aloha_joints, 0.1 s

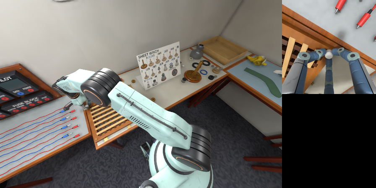R joints -36 56 58 -5 59 37, 517 387 42, 0 0 -100, 100 2 0, 19, tips 0 -17 147, 15 9 147, -16 10 147. Torso joints 276. Base. Camera 34 176 693, 48 -27 -83, -48 -88 0
[-0.623, 0.982, 1.020, -0.094, 1.026, 0.648, 0.14, 0.000, -0.017, 0.147, 0.015, 0.009, 0.147, -0.016, 0.010, 0.147, 0.276, 0.000, 0.000, 0.000]

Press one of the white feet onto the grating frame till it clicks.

[-0.623, 0.979, 1.020, -0.094, 1.029, 0.648, 0.03, 0.000, -0.012, 0.146, 0.012, 0.008, 0.145, -0.011, 0.007, 0.146, 0.276, 0.000, 0.000, 0.000]
